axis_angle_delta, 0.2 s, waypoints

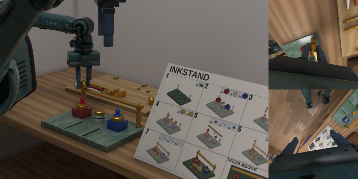R 332 -117 401, 0 0 -100, 0 100 0, 110. L 316 409 114, 0 0 -100, 99 13 0, 24. Base. Camera 213 -1132 613, 17 93 -32, 98 -17 3

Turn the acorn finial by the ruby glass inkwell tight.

right position: 0.0 0.0 0.0
left position: 0.1 0.0 0.0; rotation: 0.00 0.00 -1.00 39.2; gripper: 2.0
base: 0.0 0.0 0.0
